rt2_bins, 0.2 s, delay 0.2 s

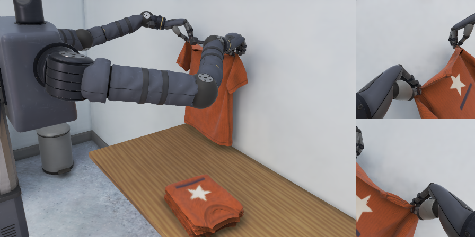R 793 -78 473, 68 22 -70, 67 22 71, 0, tips 14 40 125, 22 52 126, 4 51 126, -13 47 121, -28 49 109. L 795 207 474, 53 -41 -74, -59 45 -67, 0, tips 15 -38 126, 21 -51 126, 4 -46 125, -13 -47 121, -28 -49 109. Base. Camera -174 -947 769, 57 70 -43, 79 -60 6

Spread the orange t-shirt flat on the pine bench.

0 128 128 128 128 128 128 254 128 128 128 128 128 128 128 128 128 128 128 128 128 128 128 128 128 128 128 128 128 255 128 128 128 128 128 128 128 128 128 128 128 128 128 128 128 128 128 128
